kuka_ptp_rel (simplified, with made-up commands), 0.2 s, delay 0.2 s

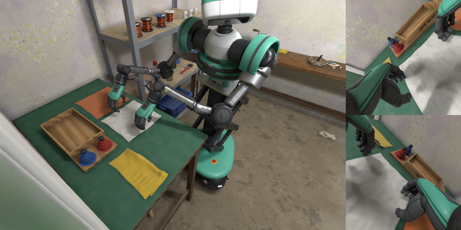R joints 22 28 2 104 39 -81 -14, 539 -296 827, 0 0 -100, 94 35 0, 42, tips 15 18 124, 21 75 125, 4 76 125, -13 76 122, -28 78 110. L joints 47 -1 -56 90 0 -92 56, 509 -96 826, 0 1 -100, -100 0 0, 42, tips 15 -19 124, 21 -75 125, 4 -75 125, -12 -76 122, -28 -77 109. Torso joints 226. Base. Camera 824 493 1488, -48 -55 -68, -74 67 -1

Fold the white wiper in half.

R: PTP_REL {A1 -0.53, A2 0.04, A3 0.31, A4 -0.47, A5 0.22, A6 0.72, A7 -0.65}
R: GRIP(42.0)
L: PTP_REL {A1 0.74, A2 0.18, A3 -1.49, A4 -0.82, A5 0.79, A6 0.66, A7 1.44}
L: GRIP(41.7)
